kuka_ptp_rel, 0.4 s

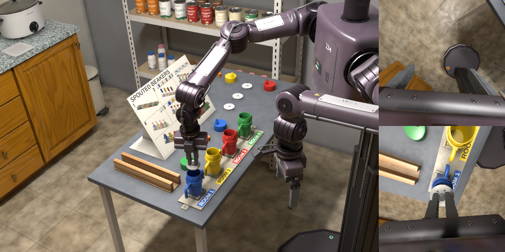R joints 87 2 -110 54 -72 9 -108, 572 -20 160, 0 0 -100, -95 31 0, 12. L joints 143 75 -141 133 -83 10 143, 341 314 298, 0 0 -100, 0 -100 0, 110. Torso joints 891. Base. Camera 656 1202 1183, -6 -81 -58, -99 12 -8

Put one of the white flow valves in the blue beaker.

R: PTP_REL {A1 -0.32, A2 -1.81, A3 -0.22, A4 -2.02, A5 -0.05, A6 0.40, A7 -0.08}
R: GRIP(6.5)
L: PTP_REL {A1 0.08, A2 0.29, A3 -0.07, A4 -0.03, A5 -0.15, A6 -0.10, A7 -0.24}
